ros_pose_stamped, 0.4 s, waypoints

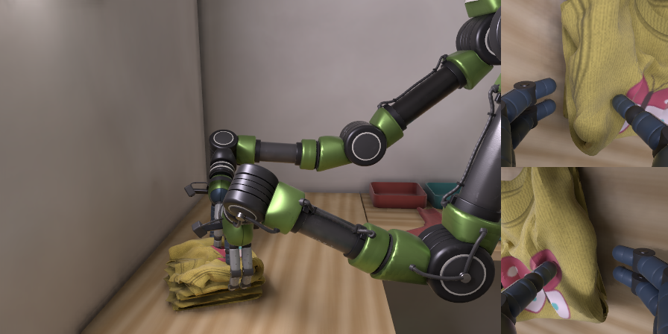R 667 94 67, -1 31 -95, 37 -88 -29, 55, tips 0 -37 145, 12 36 146, -12 36 147. L 579 225 68, 18 -22 -96, 52 -81 28, 55, tips 0 37 146, 12 -36 147, -12 -36 146. Base. Camera 283 991 467, 31 -92 -23, -95 -31 -3
right_pose: {position: {x: 0.6665, y: 0.0938, z: 0.0673}, orientation: {x: -0.970, y: -0.185, z: -0.026, w: 0.154}}
right_gripper: {position: 0.0552}
right_thumb: {thumb_x: 0.0000, thumb_y: -0.0365, thumb_z: 0.1453}
right_index: {index_x: 0.0115, index_y: 0.0355, index_z: 0.1464}
right_middle: {middle_x: -0.0115, middle_y: 0.0360, middle_z: 0.1465}
left_pose: {position: {x: 0.5791, y: 0.2245, z: 0.0676}, orientation: {x: 0.949, y: 0.279, z: 0.056, w: 0.131}}
left_gripper: {position: 0.0553}
left_thumb: {thumb_x: 0.0000, thumb_y: 0.0365, thumb_z: 0.1455}
left_index: {index_x: 0.0115, index_y: -0.0358, index_z: 0.1466}
left_middle: {middle_x: -0.0115, middle_y: -0.0359, middle_z: 0.1464}
base: {forward: 0.0000, left: 0.0000, turn_left: 0.000}

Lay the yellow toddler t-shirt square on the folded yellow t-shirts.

right_pose: {position: {x: 0.6689, y: 0.0902, z: 0.1027}, orientation: {x: -0.972, y: -0.187, z: -0.030, w: 0.140}}
right_gripper: {position: 0.0554}
right_thumb: {thumb_x: 0.0000, thumb_y: -0.0366, thumb_z: 0.1452}
right_index: {index_x: 0.0115, index_y: 0.0356, index_z: 0.1463}
right_middle: {middle_x: -0.0115, middle_y: 0.0358, middle_z: 0.1466}
left_pose: {position: {x: 0.5768, y: 0.2285, z: 0.1024}, orientation: {x: 0.952, y: 0.280, z: 0.053, w: 0.115}}
left_gripper: {position: 0.0554}
left_thumb: {thumb_x: 0.0000, thumb_y: 0.0370, thumb_z: 0.1453}
left_index: {index_x: 0.0115, index_y: -0.0354, index_z: 0.1465}
left_middle: {middle_x: -0.0115, middle_y: -0.0364, middle_z: 0.1464}
base: {forward: 0.0002, left: 0.0001, turn_left: 0.000}
